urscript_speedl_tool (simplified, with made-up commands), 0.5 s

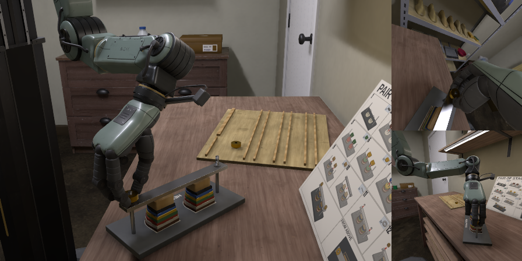R -129 349 616, 0 100 -1, -76 0 -65, 16, tips 10 38 147, 32 73 151, 7 72 149, -13 50 68. Base. Camera 452, -1 35 94, 100 2 0

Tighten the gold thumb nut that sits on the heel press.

speedl(in_tool([-0.001, 0.000, 0.000, -0.01, 0.00, 0.94]), a=5)
rq_move(250)
set_thumb([0.005, 0.002, -0.001])
set_index([0.001, -0.001, -0.002])
set_middle([0.000, 0.000, 0.000])
set_ring([0.000, 0.002, -0.002])
set_base([0.000, 0.000, 0.000])
